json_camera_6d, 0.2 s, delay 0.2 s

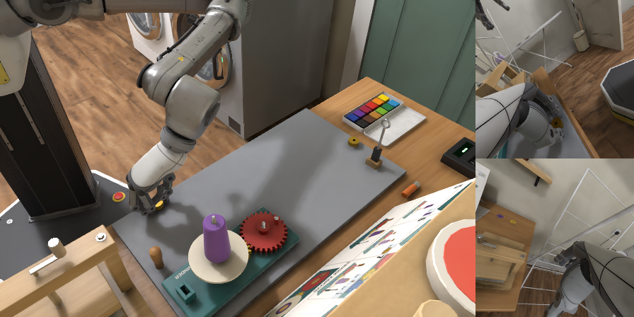R -481 69 461, 3 70 71, 27 68 -68, 104, tips 9 -10 133, 25 112 135, 7 113 135, -11 113 131. L -165 87 799, 3 70 71, 81 -44 39, 17, tips 16 -33 134, 26 -66 136, 7 -67 135, -11 -44 68. Camera 651, -3 -70 -71
{"right": {"position": [-0.481, 0.069, 0.461], "rotation": [0.962, -0.211, 0.171, 0.270, 0.679, -0.683], "gripper": 0.104, "thumb": [0.009, -0.010, 0.133], "index": [0.025, 0.112, 0.135], "middle": [0.007, 0.113, 0.135], "ring": [-0.011, 0.113, 0.131]}, "left": {"position": [-0.165, 0.087, 0.799], "rotation": [-0.587, -0.564, 0.581, 0.809, -0.437, 0.393], "gripper": 0.017, "thumb": [0.016, -0.033, 0.134], "index": [0.026, -0.066, 0.136], "middle": [0.007, -0.067, 0.135], "ring": [-0.011, -0.044, 0.068]}}

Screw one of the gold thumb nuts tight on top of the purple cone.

{"right": {"position": [-0.481, 0.069, 0.461], "rotation": [0.962, -0.212, 0.171, 0.271, 0.679, -0.682], "gripper": 0.104, "thumb": [0.009, -0.010, 0.133], "index": [0.025, 0.112, 0.135], "middle": [0.007, 0.113, 0.135], "ring": [-0.011, 0.113, 0.131]}, "left": {"position": [-0.153, 0.063, 0.754], "rotation": [-0.820, -0.392, 0.416, 0.571, -0.598, 0.563], "gripper": 0.002, "thumb": [0.017, -0.050, 0.129], "index": [0.024, -0.055, 0.132], "middle": [0.006, -0.059, 0.132], "ring": [-0.011, -0.045, 0.064]}}
